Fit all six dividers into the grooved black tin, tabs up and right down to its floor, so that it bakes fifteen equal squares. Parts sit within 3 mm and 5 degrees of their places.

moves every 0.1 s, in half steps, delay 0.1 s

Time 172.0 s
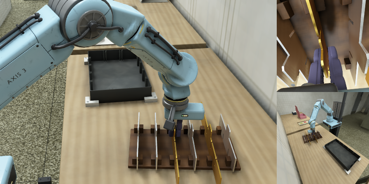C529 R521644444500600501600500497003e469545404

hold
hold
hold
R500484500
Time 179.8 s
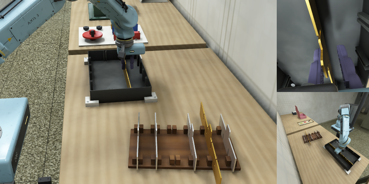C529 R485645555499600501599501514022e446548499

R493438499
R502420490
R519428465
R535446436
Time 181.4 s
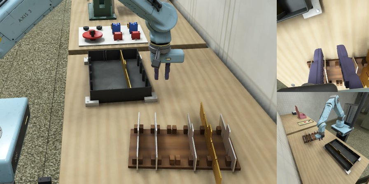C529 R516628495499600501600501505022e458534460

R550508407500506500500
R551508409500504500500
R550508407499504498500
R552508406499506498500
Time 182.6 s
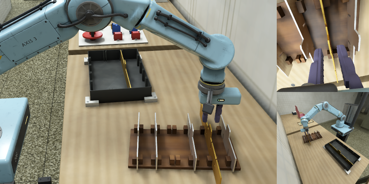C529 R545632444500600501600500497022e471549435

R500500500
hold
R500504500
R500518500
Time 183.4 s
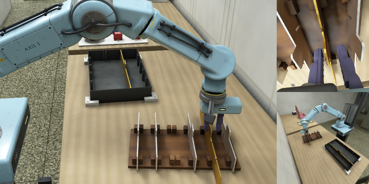C529 R546641444500600501600500497022e473554435

R504522500
R502510499
hold
hold
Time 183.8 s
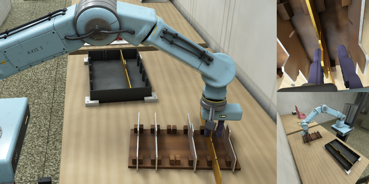C529 R546644444500600501600500497022e474557435

R500500500500500500478
hold
hold
hold
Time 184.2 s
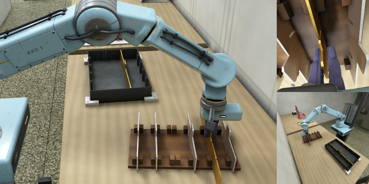C529 R546644444500600501600500497003e474557435

hold
hold
hold
hold
R500484500
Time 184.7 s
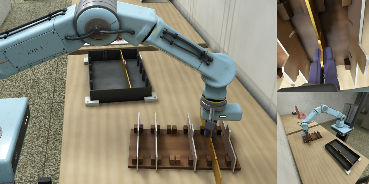C529 R546644444500600501600500497002e474557435

R500466500
R500442500
R497424503
R485416520
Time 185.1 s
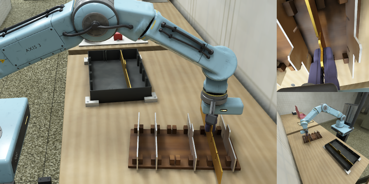C529 R546635444500600501600500497002e471551435

R470420540500498500500
R454440563
R441466579500498500500
R437486588500496500500
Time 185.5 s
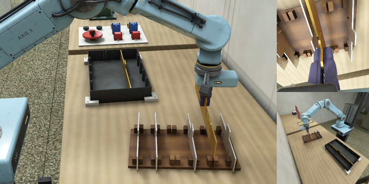C529 R539620454500600501600500498002e463538441

R436494591500494500500
R438498587
R438500585500496500500
R435500589500494500500
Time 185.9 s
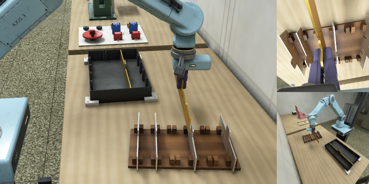C529 R524619474500600501600500501002e456530450

R437498588500494500500
R438498587501496502500
R437500588501496502500
R435500589500494500500
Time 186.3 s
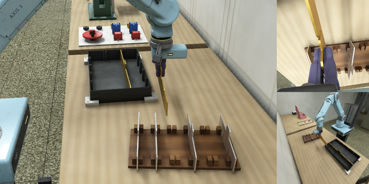C529 R510619493500600501600500505002e450525459

R435500589
R437500588500496500500
R437498588500494500500
R437498588500494500500
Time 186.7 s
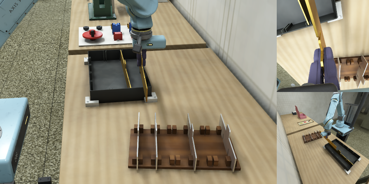C529 R496620513500600501600500509002e444524469

R436500586500496500500
R437500588500496500500
R435500589500496500500
R437502588500496500500
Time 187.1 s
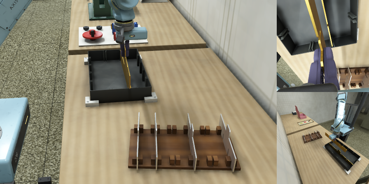C529 R482619533500600501599500512002e438525480

R439508584
R445526578
R457544559
R474548536
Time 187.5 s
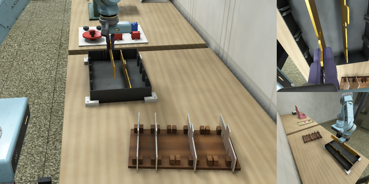C529 R469624550500600501599500514002e435530492

R492538512
R502520499
hold
hold
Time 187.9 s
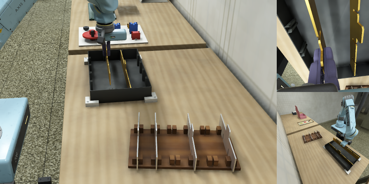C529 R467631553500600501599500513002e436533494

hold
R500506500501498502500
R500514500
R500518500
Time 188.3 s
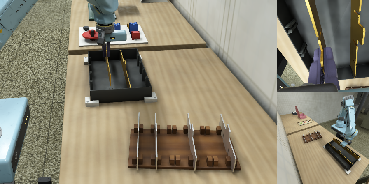C529 R467632553499600501599501515002e437533494

R500520500
R501524502
R501530502
R500534500
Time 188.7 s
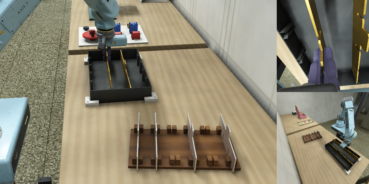C529 R467638553499600501599501514002e438536496

R500534500e502516514
R499530498
R498524501
R500516500
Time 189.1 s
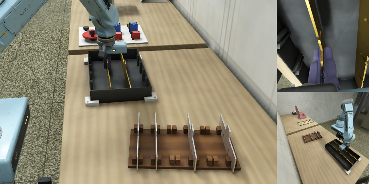C529 R467644553499600501599501514002e439540499

R500510500
R499504498
hold
hold
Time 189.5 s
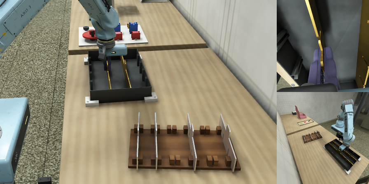C529 R467646553499600501599500514002e439540499

R500500500500500500500
hold
hold
hold
R500500500500500500516
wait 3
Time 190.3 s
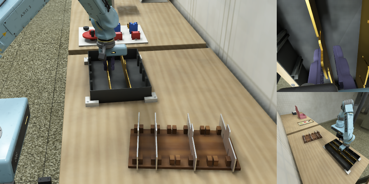C529 R467646553499600501599500514022e439540499

R498494501
R495478498
R492456497
R496426495
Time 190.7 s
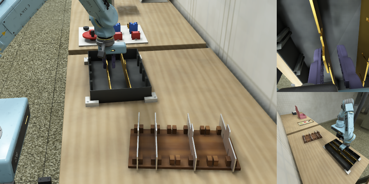C529 R466641553499600501599500514022e438537498

R503416481
R513432446501502502500
R523458415
R528482402500504500500
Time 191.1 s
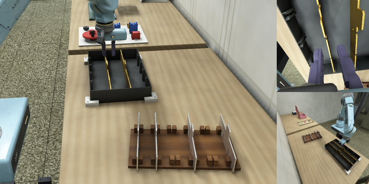C529 R469626542499600502599501513022e435526486

R528498397500506500500
R529504395500506500500
R530508392498506501500
R527508395498504501500
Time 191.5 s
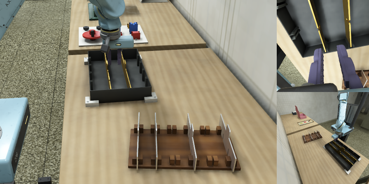C529 R475626518499600501600501508022e437520473

R528508397500504500500
R528508393500506500500
R530510392500506500500
R529508395499506498500
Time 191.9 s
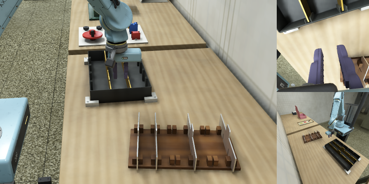C529 R481628495499600502600500505022e439517460

R528508393499506498500
R527508395500506500500
R528508393498506501500
R530508392498504501500
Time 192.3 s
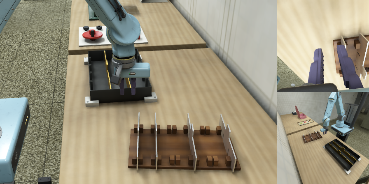C529 R488630472500600501600500500022e441516448

R530510396500504500500
R529510399
R523506415500502500500
R516504438
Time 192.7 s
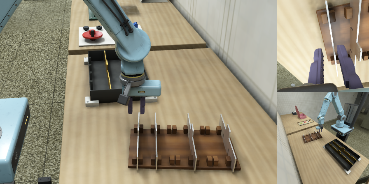C529 R494632450500600501600500498022e444518435

R509502463
R503502483
hold
R500500500
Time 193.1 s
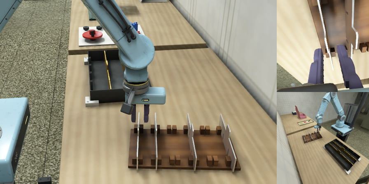C529 R495632445500600501600500498022e444519433

hold
R501506502
R501522502
R502536504
R505544502
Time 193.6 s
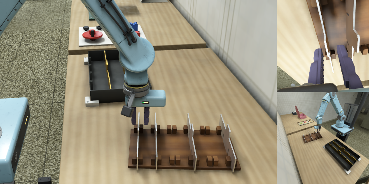C529 R495637445500600501600500498022e447521433

R507542501497502499500
R506532499
R503520501500500500500
R502508499
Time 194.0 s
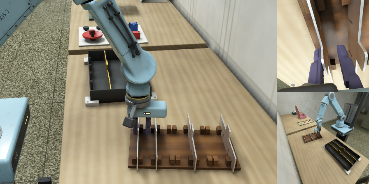C529 R496644445500600500600500497022e452525434

hold
R500500500500500500478
hold
hold
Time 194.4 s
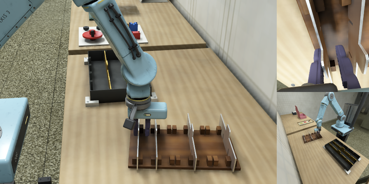C529 R496644445500600500600500497010e452525434

hold
hold
hold
hold
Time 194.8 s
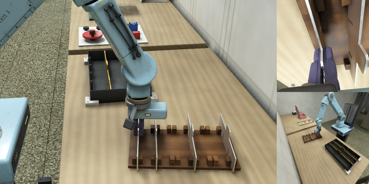C529 R496644445500600500600500497002e452525434

hold
R500484500
R500466500
R500446500
R499430503
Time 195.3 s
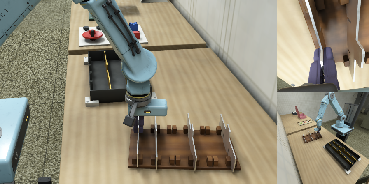C529 R496639445500600500600500497002e448522434

R496418521500502500500
R491420544500506500500
R486440572500514500500
R485466593500520500500
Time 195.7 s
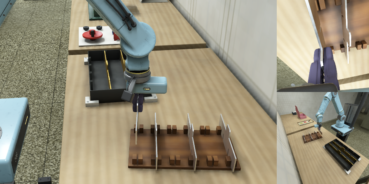C529 R495622452501600501600499493002e438514438

R484484601500526500500
R483494602500532500500
R482498600500536500500
R482500600500536500500
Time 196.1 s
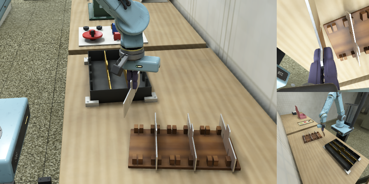C529 R491619474501600500596500472002e436513451

R482500600500536500500
R482500600500536500500e493510567
R483500598500534500500
R481500599500534500500
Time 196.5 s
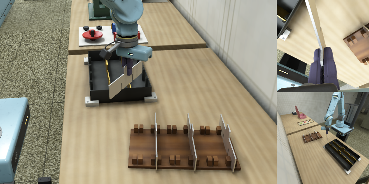C529 R487619496500600500584500446002e435516465

R483500598500536500500
R483500598502536499500
R482500600502536499500
R483500598500534500500
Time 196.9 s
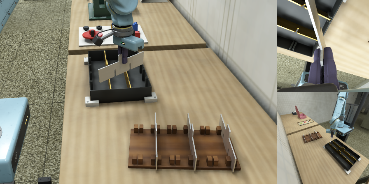C529 R483619518500600501567500426002e433520478

R483500598500534500500
R482500600502536499500
R483500598502536499500
R481500599500536500500
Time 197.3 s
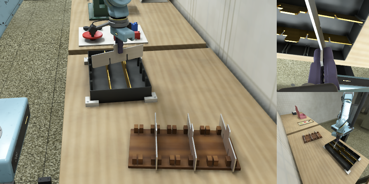C529 R480619540500600501544501410002e430527492

R482500600500534500500
R482500605502530499500
R482504600502524499500
R481510599503518501500
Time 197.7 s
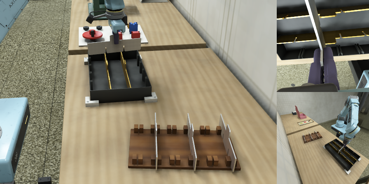C529 R476619562500600501521501402002e428538506

R483528589
R487544569500502500500
R494546540
R499538512
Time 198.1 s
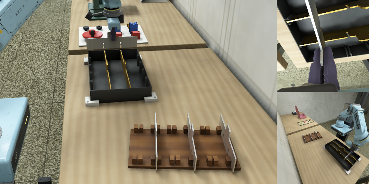C529 R472626580500600501515501401002e428552516

R502520499502500499500
R501506497
hold
hold
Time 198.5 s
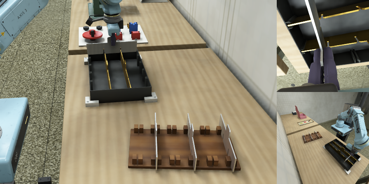C529 R472630580500600501515501401002e428552517

R505506498
R511512495498502501500
R511516495
R505520498
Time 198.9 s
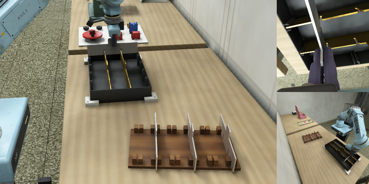C529 R474632580500600501514501401002e429554517

R502524499
R500528500
R500532500
R500538500
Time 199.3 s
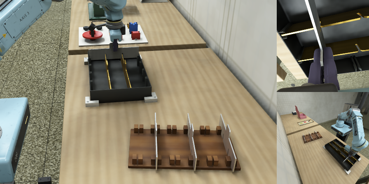C529 R474638579500600501514501401002e430557518

R500536500
R500528500
R500518500
R500514500
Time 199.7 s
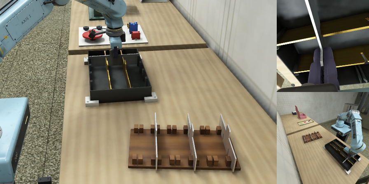C529 R474645579500600500514500401002e431560519

hold
hold
R500500500
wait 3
R500500500500500500516
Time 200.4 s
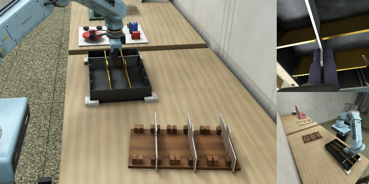C529 R474646579500600501514501401002e431561519

hold
hold
hold
R501494502
